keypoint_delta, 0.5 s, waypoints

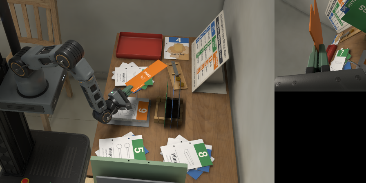R -31 1277 1230, 68 -19 71, 53 79 -30, 1. Base. Camera 1464, 0 73 69, 100 0 0

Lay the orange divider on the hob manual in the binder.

R501500500502504499497497502 B451500493
